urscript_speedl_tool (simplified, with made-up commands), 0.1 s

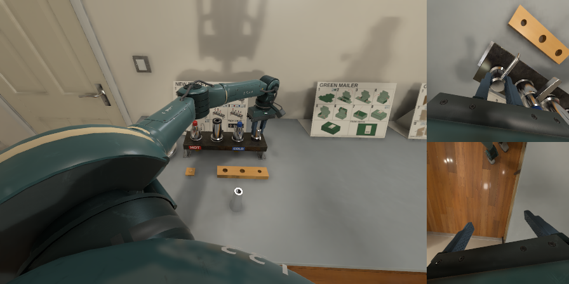R 494 139 -47, 0 100 1, -31 -1 95, 110. L 202 398 549, 0 100 -1, -95 -1 -31, 29. Base. Head 47 40. Camera 533, 0 64 76, 100 0 0

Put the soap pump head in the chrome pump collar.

right: speedl(in_tool([0.000, 0.000, 0.000, 0.00, 0.00, 0.00]), a=5)
right: rq_move(0)
left: speedl(in_tool([0.000, 0.000, 0.005, 0.00, 0.00, 0.00]), a=5)
left: rq_move(205)
set_base([0.000, 0.000, 0.00])
set_head([0.00, 0.00])
